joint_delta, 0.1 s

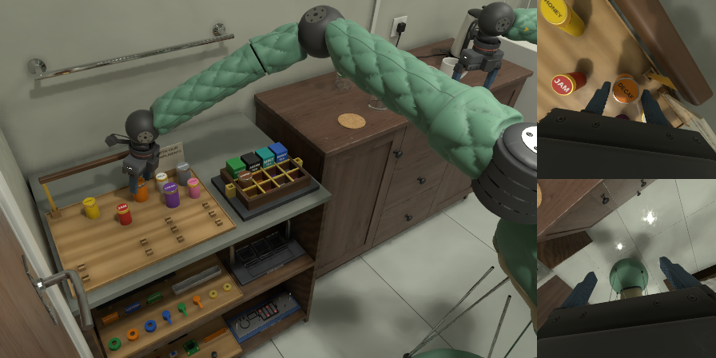R joints 83 44 -78 123 -91 99 -102, 631 -114 1018, 0 0 -100, 0 -100 0, 110. L joints 97 13 118 81 86 51 140, 669 884 809, 13 19 -97, 81 -58 -1, 54. Torso joints 648. Base. Camera -303 789 1609, 73 -22 -65, -26 -96 3

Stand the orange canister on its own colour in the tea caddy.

L499500499498498501508483
